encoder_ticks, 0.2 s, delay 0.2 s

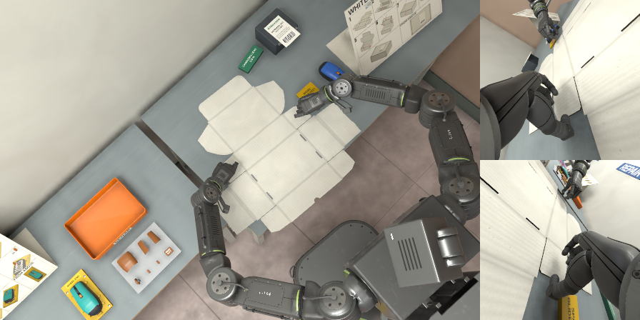R joints 61 43 -79 72 115 -40 -76, 596 -171 18, 24 12 -96, 22 96 17, 26, tips 13 13 91, 13 65 91, 5 37 63, -8 34 55, -18 33 50. L joints 61 44 -80 71 117 -40 -78, 597 182 18, 25 -12 -96, -22 96 -17, 26, tips 13 -13 91, 13 -65 91, 5 -37 63, -8 -34 56, -18 -33 50. Torso joints 716. Base. Camera 214 311 1540, 25 -12 -96, -63 -77 -7
2740,2539,1145,2864,3354,1594,1185,26,13,13,91,13,65,91,5,37,63,-8,34,55,-18,33,50,2747,2550,1134,2860,3380,1595,1159,26,13,-13,91,13,-65,91,5,-37,63,-8,-34,56,-18,-33,50,716,0,0,2048

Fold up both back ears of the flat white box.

2725,2519,1155,2827,3364,1590,1153,26,13,13,91,13,65,91,5,36,63,-8,34,55,-17,33,50,2731,2532,1143,2830,3385,1596,1135,26,13,-13,91,13,-65,91,5,-37,62,-9,-34,55,-18,-33,50,716,0,0,2048
